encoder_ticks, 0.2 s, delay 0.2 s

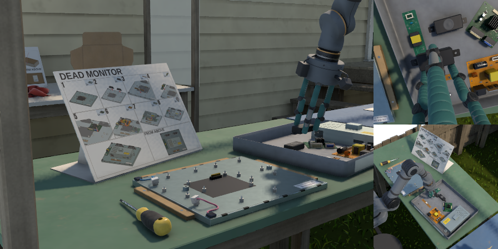R joints 25 -26 29 124 4 13 -46, 585 -55 99, 26 3 -97, 58 -81 13, 47. Torso joints 818. Base. Camera -257 973 362, 80 -57 -20, -58 -81 0
2335,1754,2384,3462,2098,2196,1522,47,818,0,0,2048

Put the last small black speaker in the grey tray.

2476,1658,2441,3435,2221,2168,1358,38,818,0,0,2048
